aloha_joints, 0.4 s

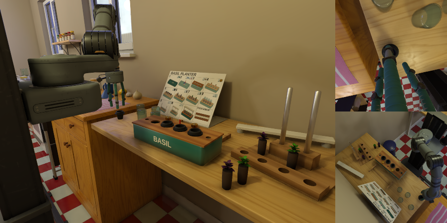R joints -9 -48 53 87 -12 45 15, 452 380 90, 0 1 -100, 50 -87 0, 66. Torso joints 881. Base. Camera -111 -639 370, 66 69 -28, 72 -70 -2
[-0.149, -0.836, 0.927, 1.526, -0.206, 0.792, 0.254, 0.51, 0.881, 0.000, 0.000, 0.000]

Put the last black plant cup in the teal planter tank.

[-0.145, -0.818, 1.003, 1.493, -0.178, 0.739, 0.235, 0.51, 0.881, 0.000, 0.000, 0.000]
